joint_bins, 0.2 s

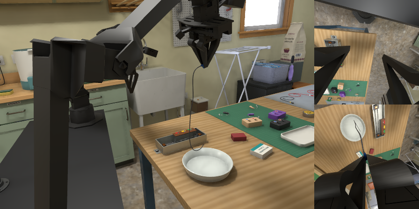R joints 34 14 47 2 103 27, 428 -215 301, 22 19 -96, -15 98 15, 3. L joints 62 20 57 -2 102 59, 279 72 192, 3 1 -100, 5 100 1, 66. Camera 162 -684 382, 26 91 -33, 95 -30 -7

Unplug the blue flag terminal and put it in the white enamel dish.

118 129 121 128 145 119 0 128 128 128 128 128 128 255
